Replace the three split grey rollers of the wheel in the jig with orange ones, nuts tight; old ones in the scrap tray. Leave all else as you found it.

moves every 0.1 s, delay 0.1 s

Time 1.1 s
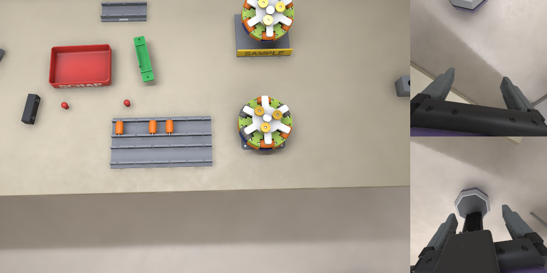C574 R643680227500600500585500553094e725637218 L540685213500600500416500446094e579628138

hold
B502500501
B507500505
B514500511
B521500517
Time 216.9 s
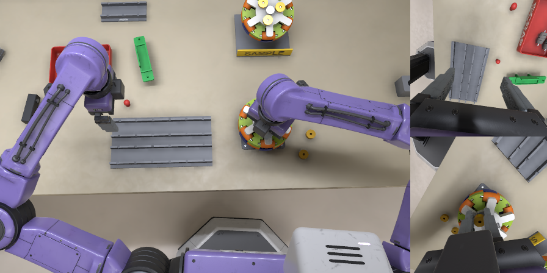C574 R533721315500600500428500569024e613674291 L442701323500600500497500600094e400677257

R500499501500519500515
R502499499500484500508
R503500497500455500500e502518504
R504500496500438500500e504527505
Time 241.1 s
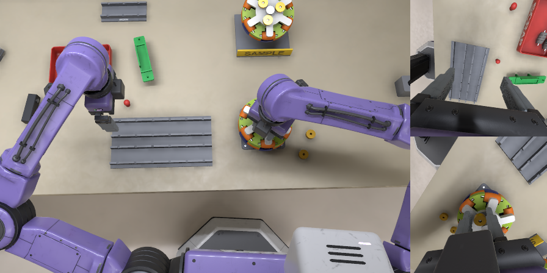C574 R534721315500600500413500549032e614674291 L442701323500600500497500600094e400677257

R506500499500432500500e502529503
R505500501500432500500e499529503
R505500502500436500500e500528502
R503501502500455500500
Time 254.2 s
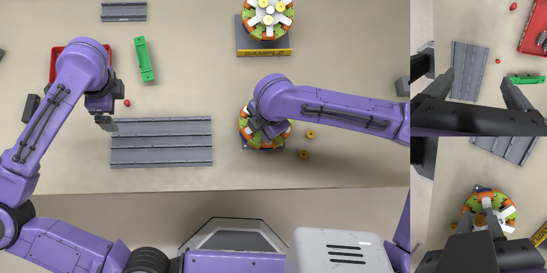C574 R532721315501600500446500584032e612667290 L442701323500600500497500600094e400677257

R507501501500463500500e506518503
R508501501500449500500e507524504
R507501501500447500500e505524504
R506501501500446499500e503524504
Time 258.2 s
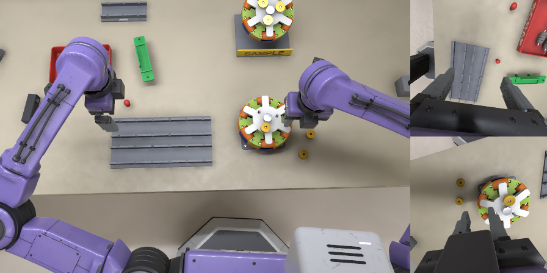C574 R556714319500600501400500506038e628677285 L442701323500600500497500600094e400677257

R542535507499510500500e529523480
R522548504e517529489
R507548501e506528497
R501537500
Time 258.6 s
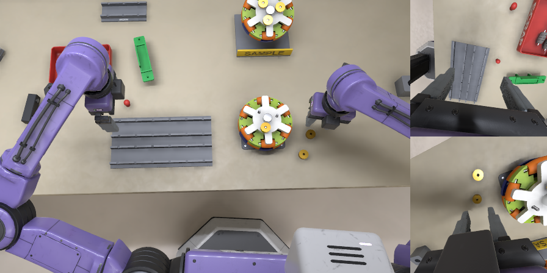C574 R569728322499600500401499517038e640686277 L442701323500600500497500600094e400677257

R500521500
hold
hold
hold
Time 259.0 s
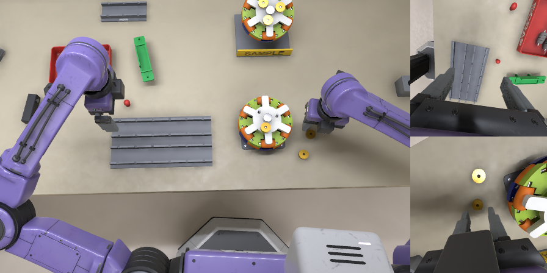C574 R569734322500600500401500517038e640689277 L442701323500600500497500600094e400677257

R500508499
R501516499
R501522499
R501519500
R500513500
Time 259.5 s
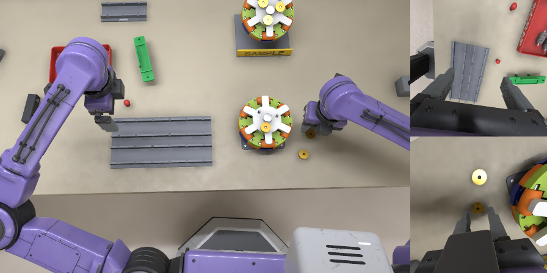C574 R570739321500600500401500517038e640692276 L442701323500600500497500600094e400677257

hold
hold
hold
R500500500500499499477
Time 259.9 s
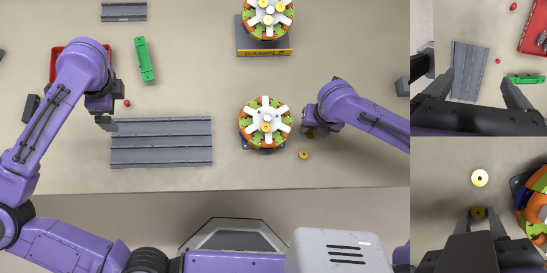C574 R570741321500600500401500517038e640693276 L442701323500600500497500600094e400677257

hold
hold
hold
R500498499501501500500
R500495499
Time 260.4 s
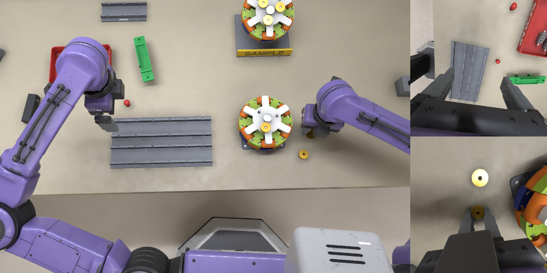C574 R569741321501600500401501516024e640692277 L442701323500600500497500600094e400677257

R500485500
R500474500e500488501
R500457500e499479501
R498444500e496473503
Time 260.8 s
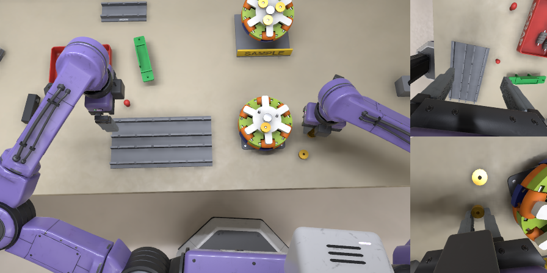C574 R570737321501600501401500517024e640690277 L442701323500600500497500600094e400677257

R491437502499502500500
R480441505499506500500
R461460510499512500500
R445480514500517500500e455478527
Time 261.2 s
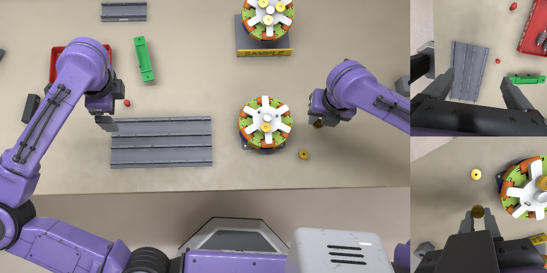C574 R567717322500600500402500519024e637679279 L442701323500600500497500600094e400677257

R441497514500518500500
R448505513501516500500
R467513508501510501500
R484518504
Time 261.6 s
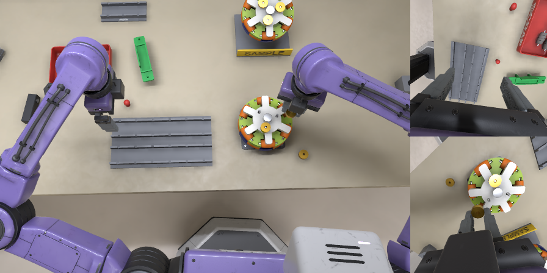C574 R546713327501600500408501540024e618672289 L442701323500600500497500600094e400677257

R495515501
hold
R500502501
hold
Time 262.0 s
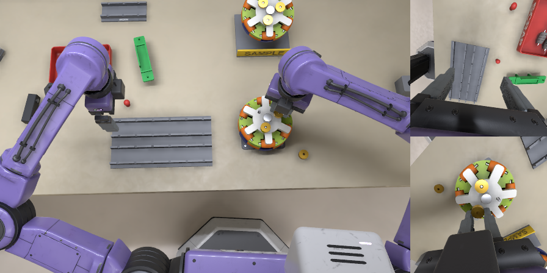C574 R544717328500600500409500542024e618674290 L442701323500600500497500600094e400677257

hold
hold
R501501500
R501502500
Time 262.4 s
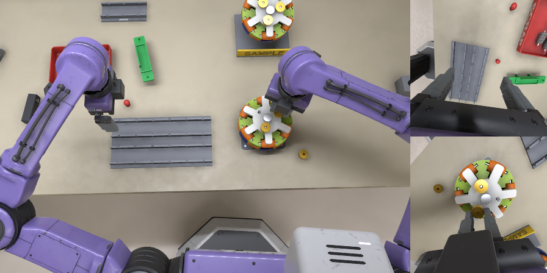C574 R544717328500600500409500542024e618674290 L442701323500600500497500600094e400677257

R500503500
R500504500
R500505500
R500506500
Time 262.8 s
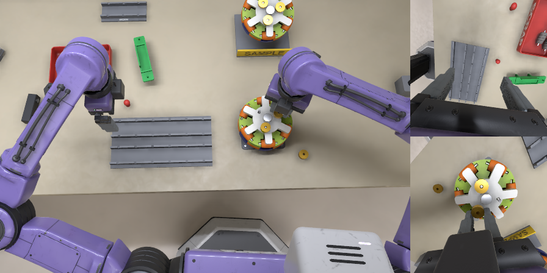C574 R544718328500600500409500542024e618675290 L442701323500600500497500600094e400677257

R500506500
R500505500
hold
hold
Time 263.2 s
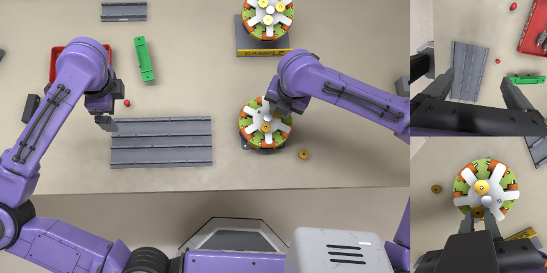C574 R544720328500600500409500542024e618676290 L442701323500600500497500600094e400677257

hold
R502500499500524500500e502495498
R504500497500547500500
R504500496500564500500e504478493
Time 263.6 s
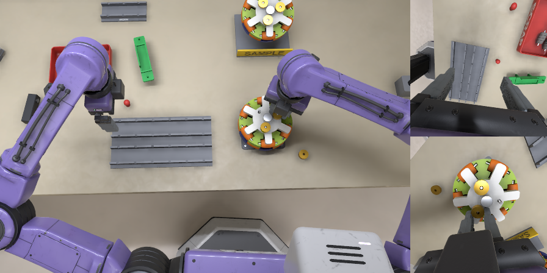C574 R544721328500600500412500547024e618675290 L442701323500600500497500600094e400677257

R504500495500567500500e503475492
R503500494500568500500e502475491
R501500494500568500500e499474491
R500500494500568500500e496473491
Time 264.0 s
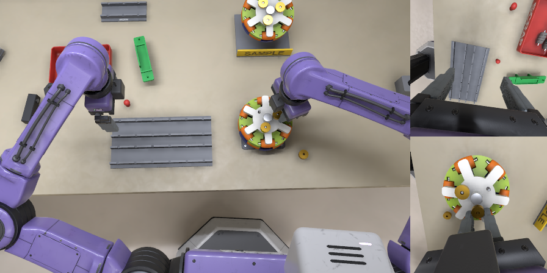C574 R545721326500600500483500599024e619665286 L442701323500600500497500600094e400677257

R499500494500564500500e495474491
R499500496500545500500e496483494
R500500498500519500515
R501500501500483500508
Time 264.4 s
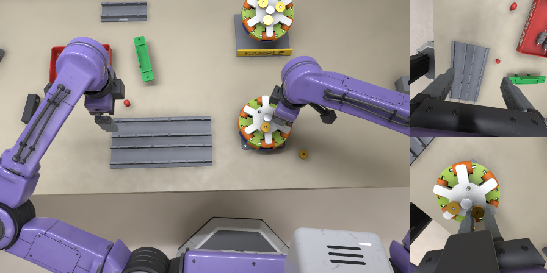C574 R545721325500600500547500588024e618659284 L442701323500600500497500600094e400677257

R502499504500455500500e504517506
R501499506500438500500e503524509
R500500506500433499500e501527510
R499501506500432499500e499527510
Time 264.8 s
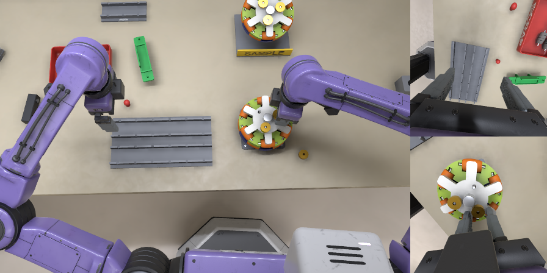C574 R545720326500600500500500600032e619665286 L442701323500600500497500600094e400677257

R498500506500432500500e498525509
R497500505500432500500e497526509
R496500504500436500500e495524508
R497501502500455500500
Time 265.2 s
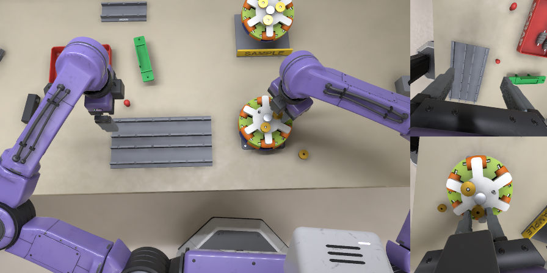C574 R545720327500600500433500574032e619672289 L442701323500600500497500600094e400677257

R498500501500481500488
R501500499500517500500
R503500497501545500500e504484495
R504500495501562500500
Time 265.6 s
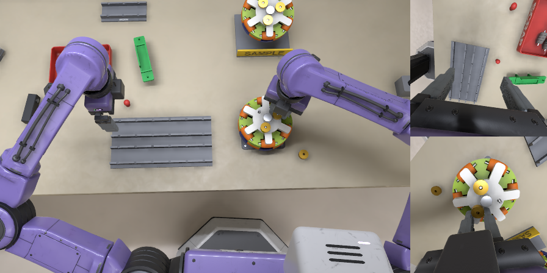C574 R544721328500600500413500549024e618675290 L442701323500600500497500600094e400677257

R504500494500567500500e504477492
R502500494500568500500e501474491
R501500494500568500500e500475491
R500500494500568500500e497473491
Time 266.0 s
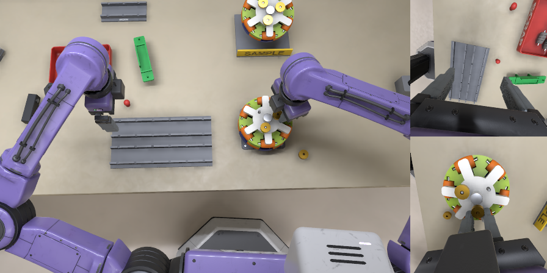C574 R545721326500600500473500596024e619667287 L442701323500600500497500600094e400677257

R499499494500565500500e496475491
R499499496500545500500e496482493
R500499499500519500515
R501499502500483500508
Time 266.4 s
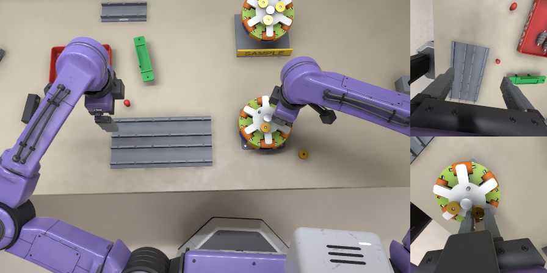C574 R545721324501600500549499587026e618658284 L442701323500600500497500600094e400677257

R502500504500455500500e503517507
R501500506500438500500e505525509
R500501506499433500500e503528510
R499500506500432500500e500527510
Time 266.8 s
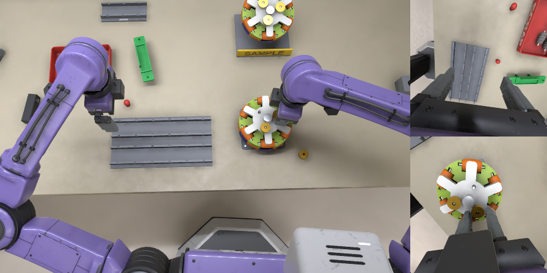C574 R545721325500600500510500600032e619663285 L442701323500600500497500600094e400677257

R498500505500432500500e498526509
R496500505500432500500e496526509
R496501504500436500500e495524508
R497500503500455500500e497517505
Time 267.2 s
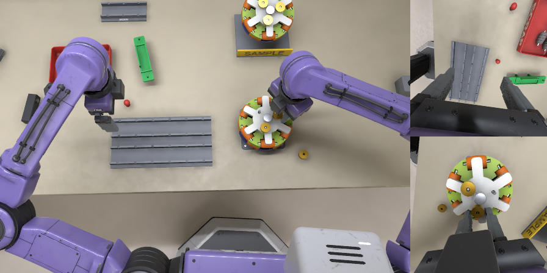C574 R545721327500600500433500574032e619672289 L442701323500600500497500600094e400677257

R499500501501481500489
R501500499501517500500
R503500497500545500500e503483495
R504500495500562500500
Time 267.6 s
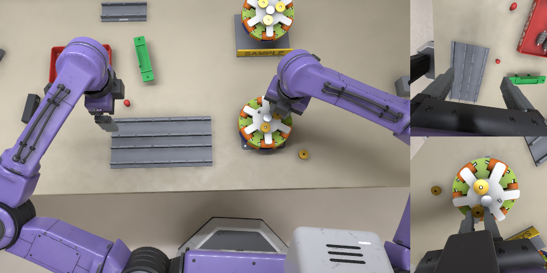C574 R544721328500600500413500549023e618676290 L442701323500600500497500600094e400677257

R503500494500567500500e503476492
R502500494500568500500e502475491
R501500494500568500500e500475491
R500500494500568500500e497473491
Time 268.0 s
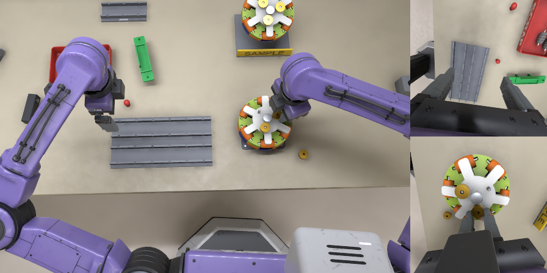C574 R545721326500600500473500596024e619667287 L442701323500600500497500600094e400677257

R499500495500565500500e496475491
R499500497500545500500
R500500499500519500508
R501500502500483500500
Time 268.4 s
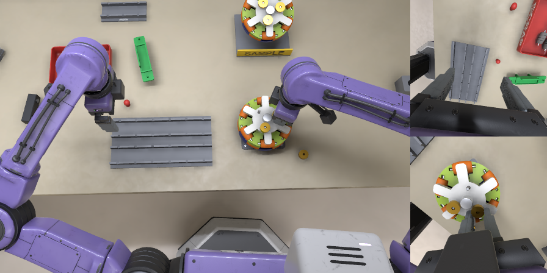C574 R545721324500600500547499588024e618659284 L442701323500600500497500600094e400677257

R501500504500458500500e504517506
R501500504500454500500e503519507
R501500503500463500500e502516506
R500500503500473500500
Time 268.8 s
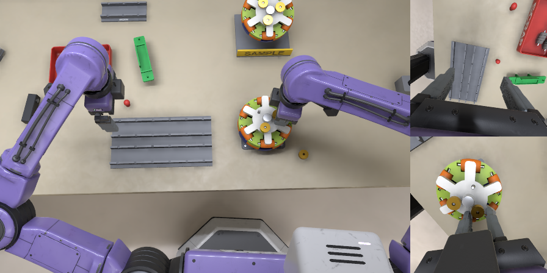C574 R545721325500600500515500599032e619662285 L442701323500600500497500600094e400677257

R500500502500477500500
R500500502500478500500
R500500502500475500500
R499500503500462500500e499516506
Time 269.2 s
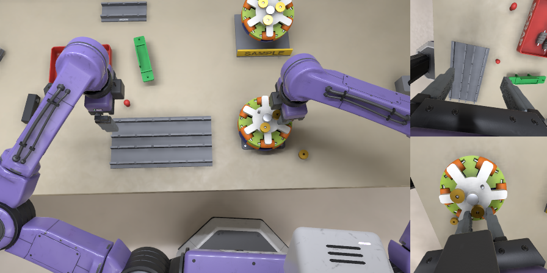C574 R545721326500600500484500599032e619666287 L442701323500600500497500600094e400677257

R498500504500447500500
R496500505500437500500e496526509
R496500504500437500500e495525508
R497500502500455500500
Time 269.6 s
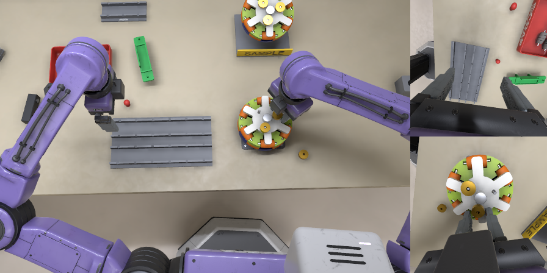C574 R545721327500600500433500574032e619672289 L442701323500600500497500600094e400677257

R499500501
hold
R500500500
hold
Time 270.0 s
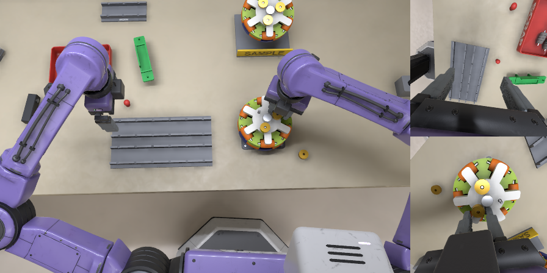C574 R544721328500600500409500542032e618676290 L442701323500600500497500600094e400677257

R500500500500504500489
R502500498500523500500
R503500497500545500500e503483495
R504500495500561500500
